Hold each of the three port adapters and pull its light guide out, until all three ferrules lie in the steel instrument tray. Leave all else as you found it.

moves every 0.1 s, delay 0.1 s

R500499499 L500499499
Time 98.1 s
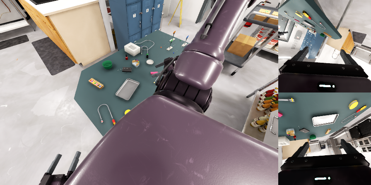C556 R525618375419557515470482406110e561511336 L415640259503526596406535494110e451597130

B499497500
B495488501
B491476502
R504501501 L504499501 B486464502
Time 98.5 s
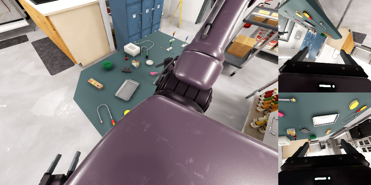C555 R525618375420558515470482406110e562511336 L416640259503526597407535494110e451597131

B483455502
B480448503
B479445503
B479444503
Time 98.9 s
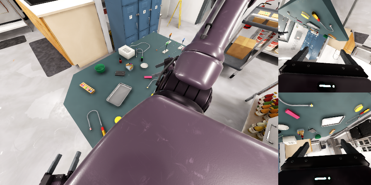C556 R525618375419557515470482406110e559511334 L416640259503526596406535494110e448597128

B480446503
B481451504
B484458503
B488467502
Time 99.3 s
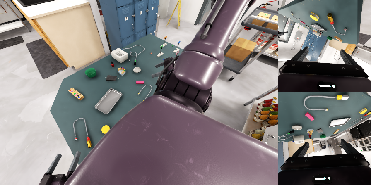C556 R524619374419557515470481407110e558511334 L415640258503526596406535494110e448597128

B492478501
B496490501
hold
hold
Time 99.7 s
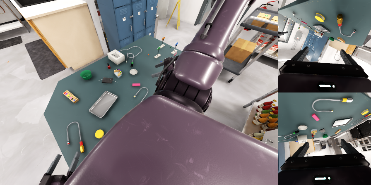C556 R524618374419557515470481406110e560511335 L415640258503526596406535494110e450596129

hold
hold
hold
hold
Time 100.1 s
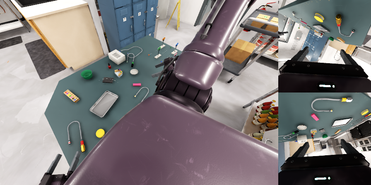C556 R525618375420558515470481406110e561511336 L415640259503526596406535494110e451597130

hold
hold
R497500496499501500500 L500499499500499498500
R492502494498501499500 L501499499499498496500
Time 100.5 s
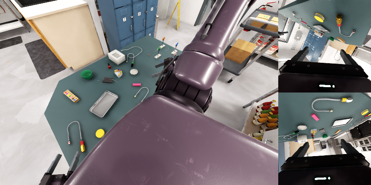C556 R525618375420558515470481407110e561511336 L415640259503526596407535493110e451597130

R484504490496502498500 L501499499497497492500
R477506485493503497500 L501498499496496487500
R468508479490505497500 L501498499494493483500
R460511474489506496500 L501498498493491479500
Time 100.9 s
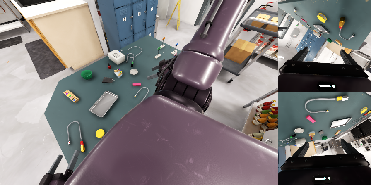C556 R516621370422561513465474410110e558509336 L416640259502531595414549486110e451597130

R454513471487506495500 L501497498493489476500
R450514468486507495500 L502496499492488475500
R449514467485508495500 L502496499491487474500
R449514467485507495500 L502497499492485474500
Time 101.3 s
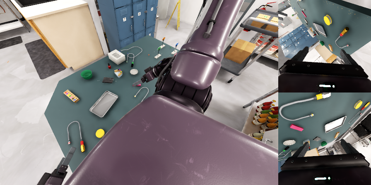C556 R495627357427568508454460421110e554506336 L416639259499542591440572466110e453597130

R449514468485507495500 L502497499492484475500e504508506
R449513468486507494500 L502496499492484476500
R449513467486507494500 L502496499493483476500
R450513467486507495500 L502497498493482477500
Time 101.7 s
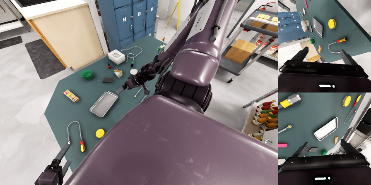C556 R472634344433574499443448437110e555514341 L417637258496554584481582446110e454600132

R459509473488505495500 L501497498494485481500
R470506479492503495500 L501497499496488486500
R475504481494503496500 L502498499497490488500
R476504481493503495500 L502498498497490488500
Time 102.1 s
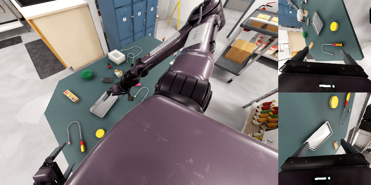C556 R455638333438578491434443451110e558535348 L417636258493562578515578439110e453602135

R477503481494503494500 L501498498496489489500
R478502481495502494500e488579491 L501498499496489489500
R477501478494501493500e472566493 L502498499497489489500
R474501474494501491500 L501498499497487488500
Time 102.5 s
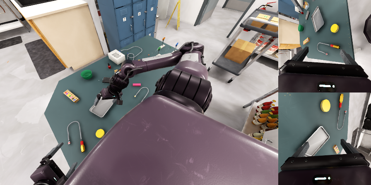C556 R444640325444582486428444459110e558568347 L418635258492568573539570439110e451604138

R470500468494500488500 L501498499496484485500
R468498464494499486460 L502497498495482484500
R471495465495499486460 L501497498495483486500
R477493469496498486460e432496502 L502497498496485488500
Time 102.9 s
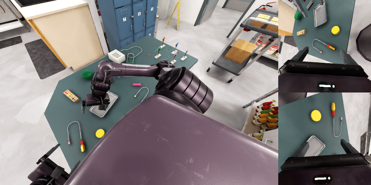C556 R431639311460589478419454464110e533591344 L418634257490574566566555448110e448607143

R481493471497498487500e438473509 L502497498497486489500
R481492472497498486500e439460509 L503497499497485490500e478497510
R481490471497497485460e437455502 L503498499496484490500e468491508
R480489471498496485460e438455493 L501498498496484489460e466489509
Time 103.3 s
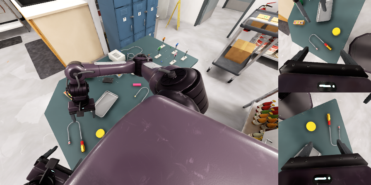C556 R422637299480594472412470464076e505583346 L419633257488579559584540463110e441608148

R480488468497496484468e438455482 L501497498496481488460e463487513
R480487466497496483500e437455470 L503496498496477486460e456482518
R482488472498496485500e447461465 L504496499496476486500e449471519
R487491479498497489500e462471468 L503497498495476487460e446460518
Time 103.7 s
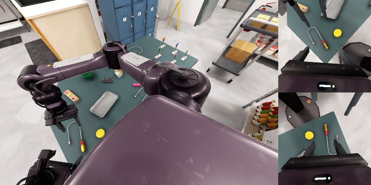C556 R413632285506594468409491459055e478563339 L420632257486585551597522490098e425602153

R492493485499498493500e475480474 L502496498495477488460e451453520
R496495491499499496500e485487483 L503496499496477489466e459453521
R499497496e492492490 L503496499496477491500e466457523
L503496499497481493500e476464521
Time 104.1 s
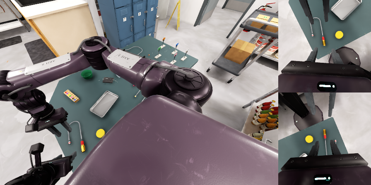C556 R409630279516593466410500457038e466552328 L421631256484591539596505528042e402579164

R501499500500500500500 L502497499497486494500e484473516
L502498499498490496500e491484511
L501498500499494498500
hold
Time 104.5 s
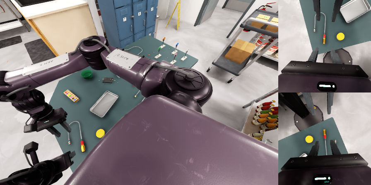C556 R409630279517593466410500457038e465552328 L421630255484593534590500543042e397571169

hold
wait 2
R502499500 L502499500e499497501
R503499500 L503499500e498496501
hold
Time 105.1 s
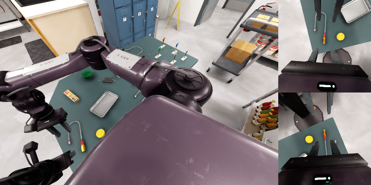C556 R409630279517593466410500457038e466552328 L421630255484593533590500544042e397570170

hold
hold
R502500500 L502500500
R502505500e498505498 L502505500e500505501
R502513500e498513498 L501512500e500513500
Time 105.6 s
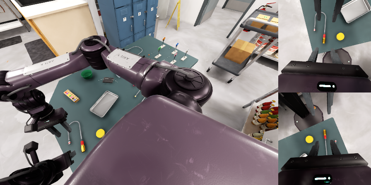C556 R409630279517593466410500457038e466552328 L421630255484593533590500544042e396570170

R501520500e498520497 L501519501e500520499
R501523500e498522497 L501523500e501522499
R501522500e498522498 L501523500e501522499
R502521500e499521498 L501521500e500521499
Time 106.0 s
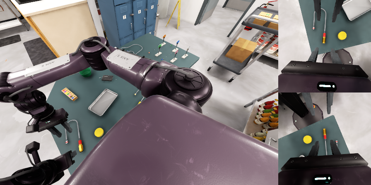C556 R409631279517593466410501457038e466552328 L421632255484593533590500544042e397569170

R502520500e499521498 L501519500e500520500
R502518500e499520498 L501518500e500520500
R501518500e498519498 L501518501e500520500
R501517500e498519498 L502518500e500519500
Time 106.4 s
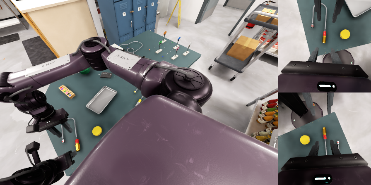C556 R409631279517593466410500457038e466552328 L421632255484593533590500544042e397570170

R501513500e499516499 L502513500e499516502
Re499509499 Le498509502
hold
hold
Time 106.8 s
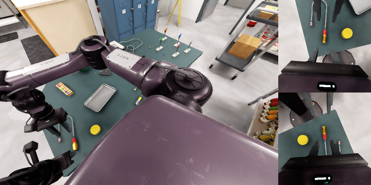C556 R409629279517593466410500457038e466552328 L421629256484593533590500544042e396570170

hold
hold
R502505499 L500505502
R503511498e498501497 L498511505e500499501
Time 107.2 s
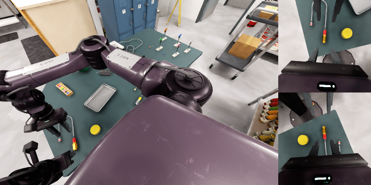C556 R409629279516593466410500457038e466552328 L421630256484593533590500544042e396570170

R503520497e497499496 L496520510e498496504
R504527496e496500495 L494526514e499501506
R504530495500499500500e496501494 L494529515e502510506
R504528495e496505493 L494528514501500500500e504513505
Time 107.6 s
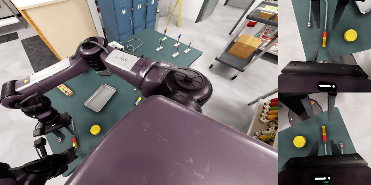C556 R410640277517593466410501456038e465553327 L419640260484593533590500544042e396570172

R504524495e497509495 L496523510e504511503
R505519494500500501462 L498518507501500500460e503508502
R504512495 L499512505500500500460
R503507497 L500507503500500501460
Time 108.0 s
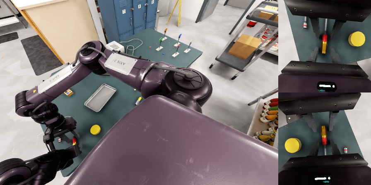C556 R412649275517593466410500456038e464555325 L417650265484593534590500544042e397574174

R501503499 L500503502500500501462
hold
L502501501500500499500
hold
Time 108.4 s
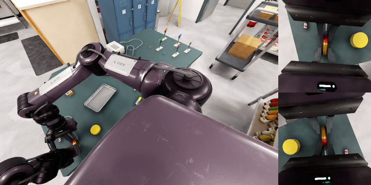C556 R411651275517593467410500456015e463557325 L416651265483593533590501544021e397575175

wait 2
R501501503
R499500507
R496500513
R492500519
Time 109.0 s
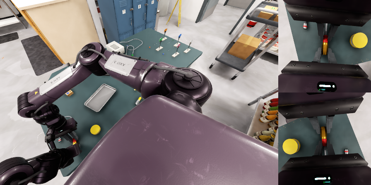C556 R411651275517592466411500455015e463557325 L416651266483593534590500544021e397575175

R489500523
R489499524
R491493521
R495485511
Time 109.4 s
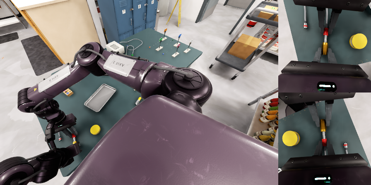C556 R408650283517592466410500456015e463555324 L416651266483592534590500544021e397575174

R498482504
R501485501
R502491500
hold
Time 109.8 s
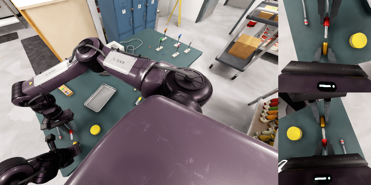C556 R406644285516593466410500456015e463552325 L416651266483593534590500544021e397575174

R501499500
hold
R501499500 L502501499500500500521
R501494501500501501500
R500487501499502502500
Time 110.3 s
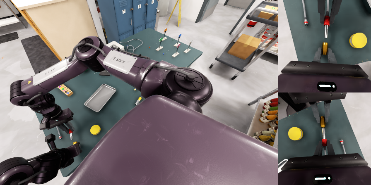C556 R406644285517593466410500456015e463552325 L416651266483593534590500544021e397575174

R498475502499504503500
R497464504499505504500
R497455504498506506500
R496449505497507507500e520475520 L499501498
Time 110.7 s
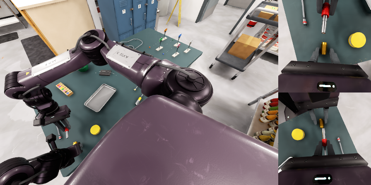C556 R405634286511593465408495461015e467548330 L417651266484593534590500544041e397575174

R495447505497507507500e520470517 L499500498
R495447504498507507500e518473512 L499498497
R496447504498507507500e518479511 L500490497
R496446505498508506500e517484510 L502480497
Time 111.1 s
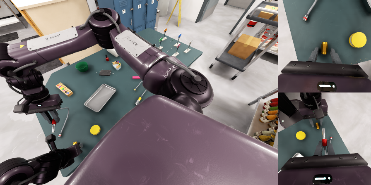C556 R403611288496592461406484471015e477536338 L416650265483593534590500544042e397575174

R497447507497508507500e517486509 L503470495
R499451508498508507500 L503463494e492477502
R502458511498510506500 L500461493499503500500e491466501
R505464514499511504500e523485509 L496464493498506501500e491461497
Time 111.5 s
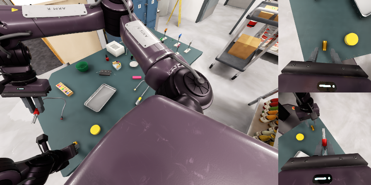C556 R401588291482590460405473483015e485529343 L417638263483592534590500544042e395569174

R510472517499512503500e526487510 L490470493498509502500e495462493
R515478520499514503500 L485476492498512503500e500470486
R519486525500515502500 L481480493498515504500
R522492528500516501500 L479484494498516504500
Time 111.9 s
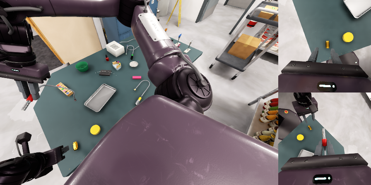C556 R405575299469588463405468502015e497525348 L413625260485593534595504532042e393553170

R524497529500518500500 L479487494498515504500
R527499531500518499500 L481489494498513503500
R527499531500518500500 L487492496498510502500
R527500531500518500500e536502505 L492495498499506502500
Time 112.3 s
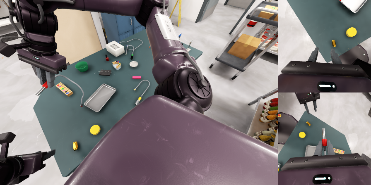C556 R417573314459587473410467530015e517529354 L403619257488593534599510507042e395549163

R527500532500518499500e536498502
R527499531500518500500e533503501
R528500531501518500500 L501499499500500500500
R528500531501518499500
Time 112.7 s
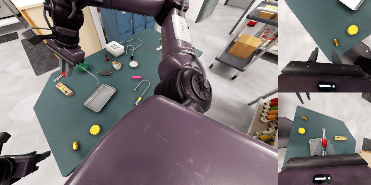C556 R427574326454587484420467551015e529530355 L401618257488593534599511504042e395549162

R526500530500518499500
R524503529500517499500
R521509525499516499500
R517515519498514499500
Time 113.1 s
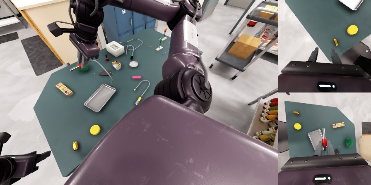C556 R438575339452588497437468570015e541535354 L401618257488593534599511504042e395549162

R512523514497513498500
R506530510497511497500
R501538505496509497500 L500500499
R496544500494508497500
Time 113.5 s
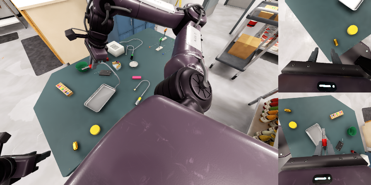C556 R443585347454589502451473583015e546540354 L401618257488593534599511504042e395549162

R493548497494507497500e491504503
R492550495494506497500e488506504
R492550495493506498500e487509504
R491551494493506498500e483509504
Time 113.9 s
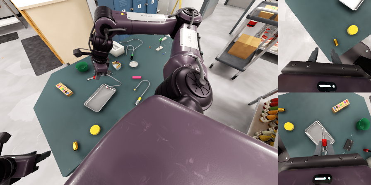C556 R441606346459591499460483590015e543543355 L401618257488593534599511504042e395549162

R491550494494505497500e480508505
R491549495494505497500e478509504
R492543495494505498500
R494534496495504498500
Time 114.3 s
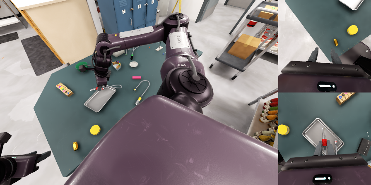C556 R437628344463592492467495594015e535546357 L401618257488593534599511504042e395549162

R497522497497503499500
R498513498
R499505498
R500501499500500500500
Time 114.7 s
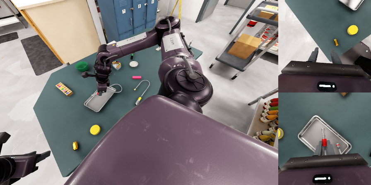C556 R435640343464593489471500596015e530550357 L401618257488593534599511504042e395549162

hold
hold
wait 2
R500498499 L500499498
R499498498
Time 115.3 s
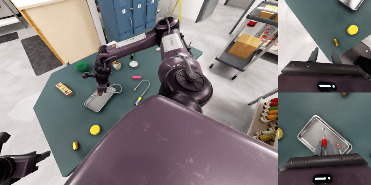C556 R434640343464593489471500596015e529550357 L401618257488593534599511504042e395549162

L500500498
L500500499
hold
hold
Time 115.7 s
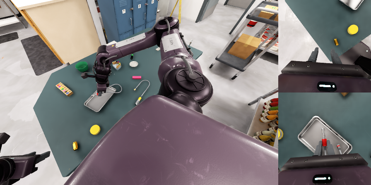C556 R434640343464593489471500596015e529550357 L401618257488593534599511504042e395549161

R501504499
R501509498
R500515498
R500518498
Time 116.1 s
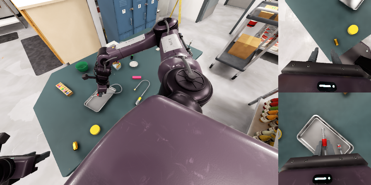C556 R434643343464593489472500596015e529550357 L401618257488593534599511504042e395549161

R500515497
R501510497
R501504499500500500500
hold
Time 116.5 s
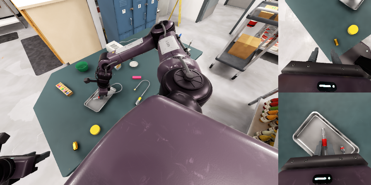C556 R434649342464593489471500596015e527553357 L401618257488593534599511504042e395549161

R501500499
hold
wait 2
R500499499500500500510
hold
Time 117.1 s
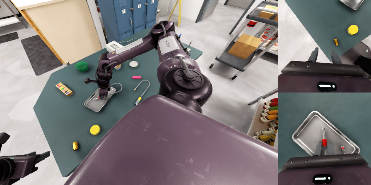C556 R434649342464593489471500596015e527553357 L401618257488593534599511504042e395549161

hold
R501499500
R501496500 L501498499
R502490500 L501496499
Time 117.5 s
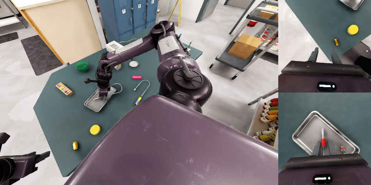C556 R434649342464593489471500596025e526553357 L401618257488593534599511504042e395549161

R503480500 L501493499
R504469501501500500500 L501489499
R504459500502500501500e510485500 L500489499e499498501
R503452501504500501500 L500491499
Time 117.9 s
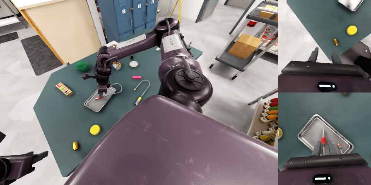C556 R435639343464593490471499596025e530551357 L401614257488593534599511504042e395548161

R501449501505500501500 L501495499
R500451500505500501500e501494499 L501497500e500487502
R500460500505500501500e502490499 Le500485501
R501474500504500501500e499489499 L500499499
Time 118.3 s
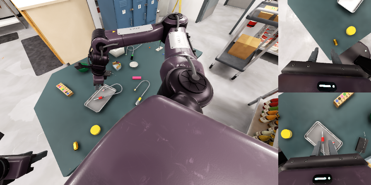C556 R435618343462592497472492596025e534546357 L401613257488593534599511504042e395547162

R500485500
hold
R500499500
hold
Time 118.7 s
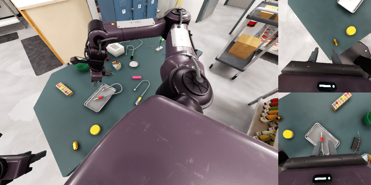C556 R436613344462592499472489595025e535542356 L401613257488593534599511504042e395544162

hold
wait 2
R501499498
hold
hold
